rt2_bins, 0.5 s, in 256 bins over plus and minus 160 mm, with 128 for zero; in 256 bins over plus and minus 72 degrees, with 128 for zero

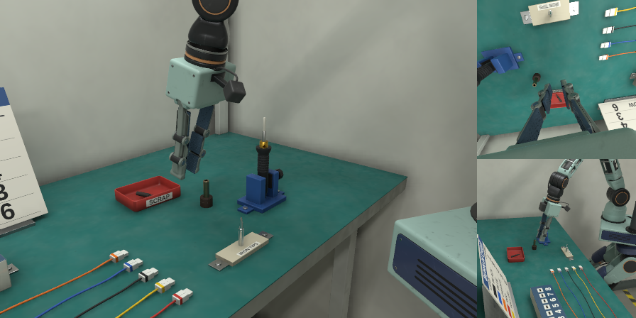R 383 372 110, 21 14 -97, -58 81 -1, 24. Camera -281 518 361, 88 -32 -34, -34 -94 1

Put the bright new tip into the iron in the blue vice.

0 48 94 125 116 145 120 210
